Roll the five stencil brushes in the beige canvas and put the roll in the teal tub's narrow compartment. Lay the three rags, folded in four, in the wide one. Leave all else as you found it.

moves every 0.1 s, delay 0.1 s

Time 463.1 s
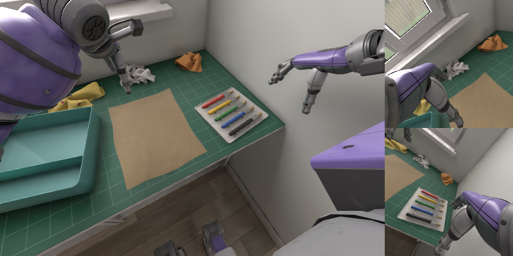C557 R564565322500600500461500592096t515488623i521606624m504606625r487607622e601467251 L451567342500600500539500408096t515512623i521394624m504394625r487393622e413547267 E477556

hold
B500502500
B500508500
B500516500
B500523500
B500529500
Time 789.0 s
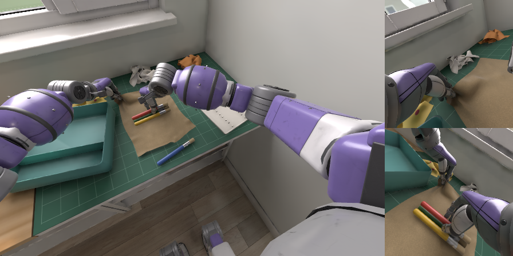C557 R459619349494600495434500575014t516530625i522561625m504558626r488555621e550571309 L419618365515596522509521403000t520458626i522446627m506459622r487453622e412561258 E477556

Rt500495500i500506500m500510499r500511500
Rt499497500i500504500r500509500
Rm500506500r500508500
hold
Ri499501500
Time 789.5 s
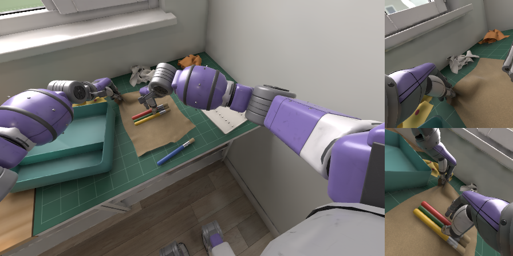C557 R459619349494600495434500575026t515526625i522567625m504568625r488566621e550571309 L419618365515596522509521403000t520458626i522446627m506459622r487453622e412561258 E477556

Re501497502
R500499500
R501496500
R501493499
R501490499
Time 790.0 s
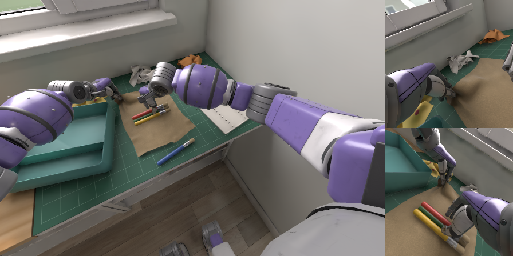C557 R459617349494600495434500575026t515526625i521567625m504568626r488567621e550570310 L419618365515596522509521403000t520458626i522446627m506459622r487453622e412561258 E477556

R501489499
R501488499
R500490499
R500495500
hold
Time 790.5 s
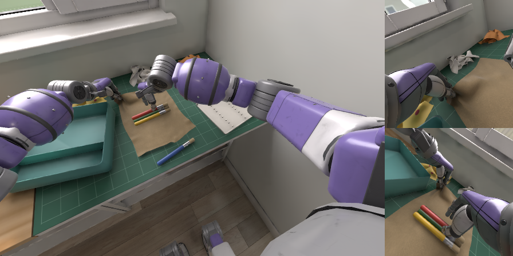C557 R459612348494600495434500575026t515526625i521567625m504568626r488567621e551568311 L419618365515596522509521403000t520458626i522446627m506459622r487453622e412561258 E477556

R500500500
hold
R502500496t500497500i500503500m500503500r500504500
R507500490500499500500
R513500481
R520499471
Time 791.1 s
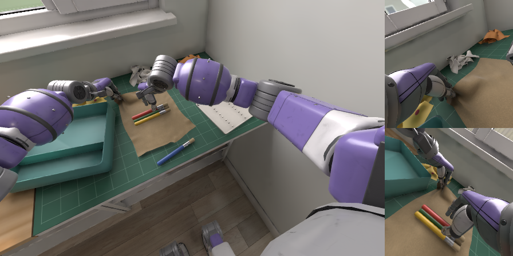C557 R460612347494600495434500575030t515524625i521570625m504570626r488570621e552568311 L419618365515596522509521403000t520458626i522446627m506459622r487453622e412561258 E477556

R523499465499499500500
R524499464e530502493
R524500464e529500493
R524500464500499500500
R524500464
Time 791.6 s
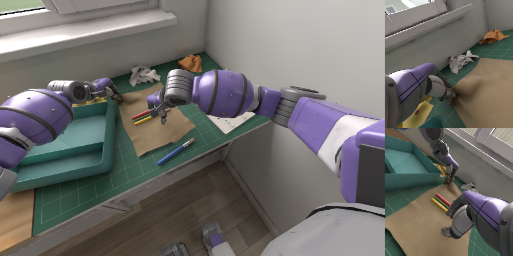C557 R472611329493600494433500574032t515523625i521570625m504571626r488571621e567570307 L419618365515596522509521403000t520458626i522446627m506459622r487453622e412561258 E477556

R525500464
R524502465499499499500
R521504468
R518508473
R514512479
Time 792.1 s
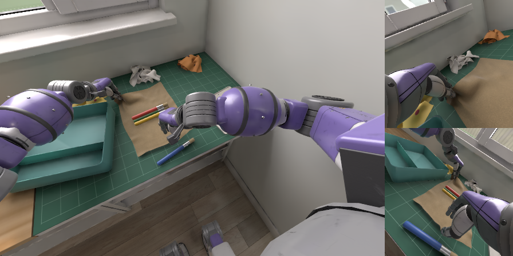C557 R484612311494600494432500573032t515523625i521570625m504571626r488571621e579572301 L419618365515596522509521403000t520458626i522446627m506459622r487453622e412561258 E477556

R509515486
R505516492e506502494
R503515496e504501496
R501513498e502502497
R501512499
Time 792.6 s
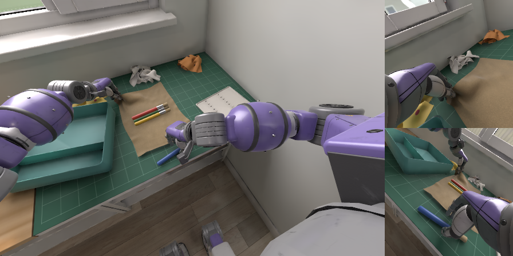C557 R488619304494600494432500573032t515523625i521570625m504571626r488571621e584573296 L419618365515596522509521403000t520458626i522446627m506459622r487453622e412561258 E477556

R500508500
R499505501
hold
R500501500
hold
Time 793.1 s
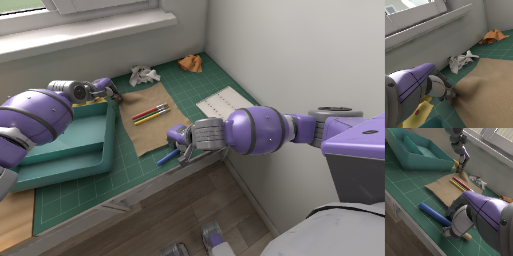C557 R489623304494600494432500573032t515523625i521570625m504570625r488571621e584574295 L419618365515596522509521403000t520458626i522446627m506459622r487453622e412561258 E477556

hold
Rt500506500i500495500m500495500r500496500
R500502500
Rt500506500i500495500r500496500
Rt500505500i500495500m500495500r500496500
Rt500505500i500495500m500495500r500496500
Rt500505500i500495500m500494500r500496500
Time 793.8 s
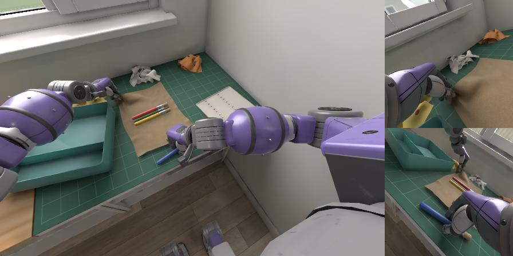C557 R488623305494600495432500573020t515530625i521564625m504567626r488566621e584574295 L419618365515596522509521403000t520458626i522446627m506459622r487453622e412561258 E477556

Rt500505500i500495500m500494500r500496500
Rt500500499i500499500m500494500r500496500
Ri500500499m500494499r500496500
Rt500500499m500493499r500496500
Rr500496500
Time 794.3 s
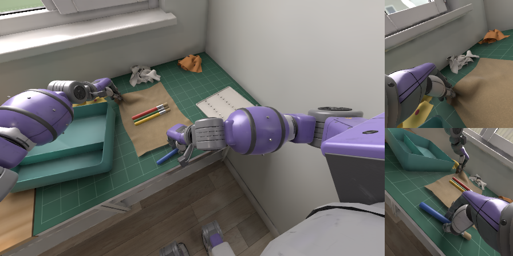C557 R488623305493600495431499573014t515532624i521562626m504562626r488560621e584574295 L419618365515596522509521403000t520458626i522446627m506459622r487453622e412561258 E477556

Rt500499500m500499500
Rt500506499i500497500m500499499r500498500
Rt501511497i500495499m500497499
Rt501514496i500493498m500495498r500498499
R501501499i500493497r500497499
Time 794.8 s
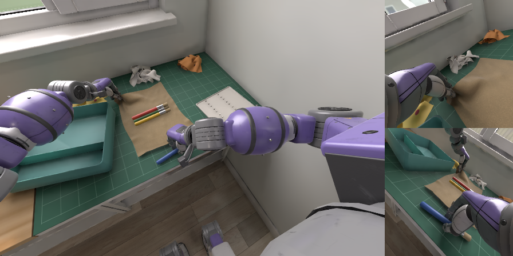C557 R488623305494600494431500573012t515533624i521561625m504560625r488557622e584574295 L419618365515596522509521403000t520458626i522446627m506459622r487453622e412561258 E477556

R500499500t501513496i500492497m500495498
R500495501
R498492502
R497491505501500501500
R494491508502500502500
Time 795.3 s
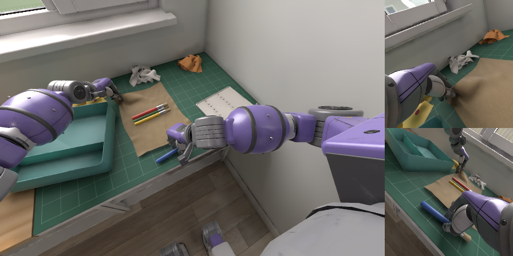C557 R488621305494600494432500573011t516534624i521560625m504558625r488556621e584574296 L419618365515596522509521403000t520458626i522446627m506459622r487453622e412561258 E477556

R491491513503501503500
R488491517504502504500
R486492520505502505500
R485492522506502505500
R483494524506502505500
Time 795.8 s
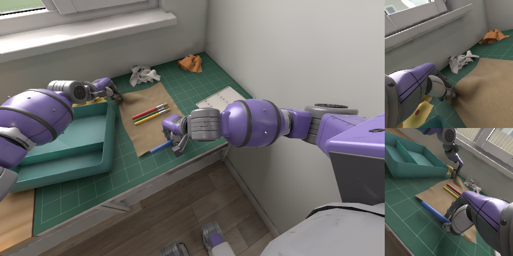C557 R483617312488599500433492574011t516534624i521560625m504558625r488556621e581574297 L419618365515596522509521403000t520458626i522446627m506459622r487453622e412561258 E477556

R483496526507502505500e489502505
R481497528507502506500
R480499530507502506500
R479500531507502506500
R479500531507502506500
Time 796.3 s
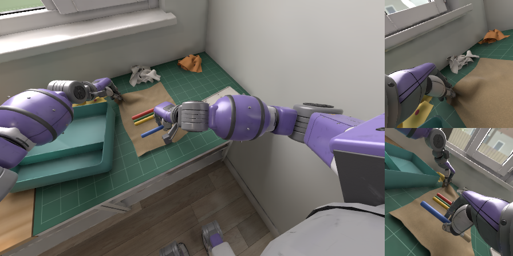C557 R473614326479597512437477575011t516534624i521560625m504558625r488556621e575576299 L419618365515596522509521403000t520458626i522446627m506459622r487453622e412561258 E477556

R480500529508502506500t499513496
R483501526507502506500e486505501
R486503522506501505500
R489504517504500504500
R493504511503500502500
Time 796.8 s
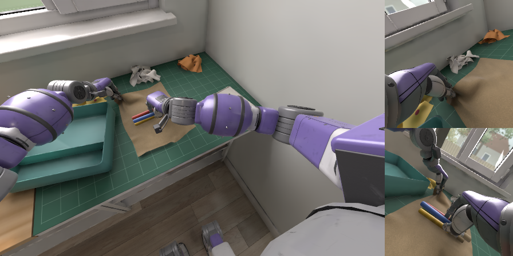C557 R463615341470592524442463573011t515534624i521560625m504558625r488556621e567579300 L419618365515596522509521403000t520458626i522446627m506459622r487453622e412561258 E477556

R497503507
R499502502501500501500
R499501500
R500500500
hold
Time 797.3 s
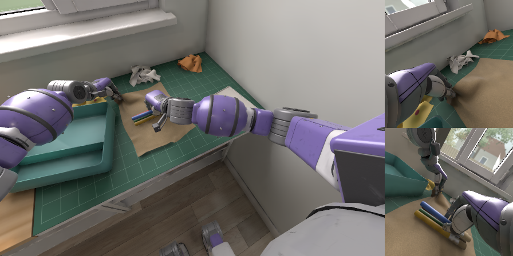C557 R461616345468591526443459571011t515534624i521560625m504558625r488556621e565580300 L419618365515596522509521403000t520458626i522446627m506459622r487453622e412561258 E477556

hold
hold
R500502500
R500504501
hold
hold
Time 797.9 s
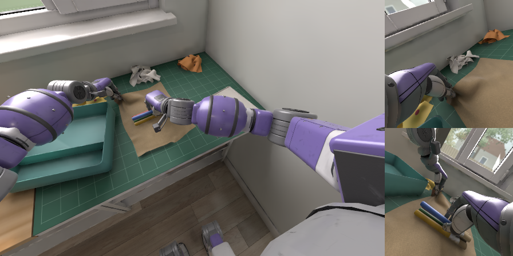C557 R461617345468591527443459571011t515534624i521560625m504558625r488556621e565580299 L419618365515596522509521403000t520458626i522446627m506459622r487453622e412561258 E477556

hold
Ri499493498m500497499r500498499
Rt500506498i500497499m500499499r500499500
Rt500499500i501500500m500500499r500501500
Ri500501500m500501500
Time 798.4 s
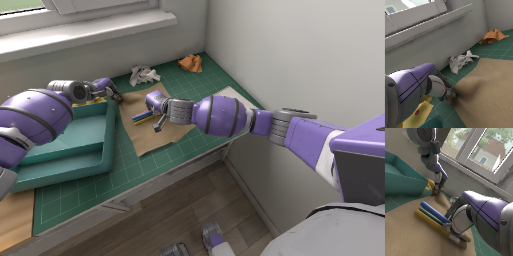C557 R461617345468591527443459571012t515533624i521560625m504559625r487556622e565580299 L419618365515596522509521403000t520458626i522446627m506459622r487453622e412561258 E477556

Rt500499500i500502500m500502500r500502500
Rt500498500i500503500m500503501r500503500
Rt500494500i500507500m500508500r500511500
Rt500493500i500507500m500508500r500512500
hold
